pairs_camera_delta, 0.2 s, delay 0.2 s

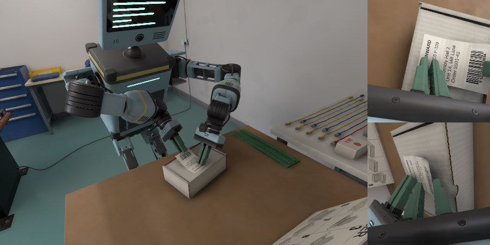R -4 114 797, 54 83 -16, -42 43 80, 16. L 68 151 752, -31 95 7, -68 -27 68, 5. Base. Camera 575, -9 -88 -46

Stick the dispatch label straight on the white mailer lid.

R: position x=-2 y=-2 z=+1 rotation rx=+1.2 ry=-0.5 rz=+0.7 grip=+1 | L: position x=+1 y=+9 z=+6 rotation rx=+0.8 ry=+0.0 rz=-0.2 grip=+2 | base forward=+0 left=+0 turn_left=+0.0
